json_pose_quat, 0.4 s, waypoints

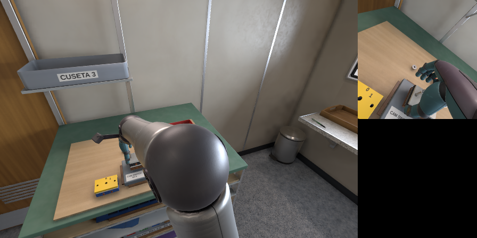R 585 154 113, 1 9 -100, 100 7 1, 70, tips 15 4 125, 21 89 126, 4 89 125, -12 90 122, -28 91 108. Base. Camera 25 124 625, 79 -29 -55, -34 -94 0
{"arm": {"position": [0.585, 0.154, 0.113], "rotation": [0.028, -0.679, -0.732, -0.036], "gripper": 0.070, "thumb": [0.015, 0.004, 0.125], "index": [0.021, 0.089, 0.126], "middle": [0.004, 0.089, 0.125], "ring": [-0.012, 0.090, 0.122], "little": [-0.028, 0.091, 0.108]}, "base": [0.000, 0.000, 0.000]}

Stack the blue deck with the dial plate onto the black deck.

{"arm": {"position": [0.545, 0.232, 0.081], "rotation": [0.031, -0.682, -0.730, -0.031], "little": [-0.028, 0.092, 0.108]}}
